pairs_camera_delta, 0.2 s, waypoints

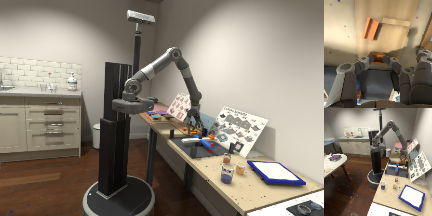R 257 175 1583, -9 98 20, 90 0 44, 23, tips 0 -24 176, 30 107 170, 0 22 178, -30 107 170. Base. Camera 516, 10 -97 -20

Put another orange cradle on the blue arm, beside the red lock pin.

position x=+1 y=-6 z=-2 grip=-15 thumb thumb_x=+0 thumb_y=+15 thumb_z=-6 index index_x=+0 index_y=-8 index_z=+5 middle middle_x=+0 middle_y=-23 middle_z=-9 ring ring_x=+0 ring_y=-8 ring_z=+4 | base forward=+0 left=+0 turn_left=+0.0
